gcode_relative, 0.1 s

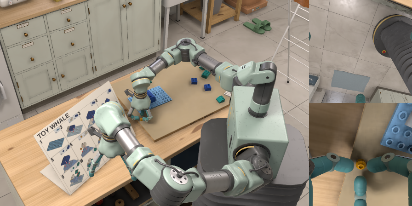R 487 -291 913, 0 0 -100, -91 -42 0, 21, tips 0 -19 133, 16 9 133, -16 9 133. L 508 220 1199, 0 0 -100, 0 -100 0, 142, tips 0 82 147, 71 -41 147, -71 -41 147. Base. Camera 300 1015 2253, 7 -73 -68, -99 -10 1

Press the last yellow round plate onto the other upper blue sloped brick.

T1 G91 G1 X0.2 Y0.2 Z-1.4 A0.0 B0.0 C0.0 S21.6
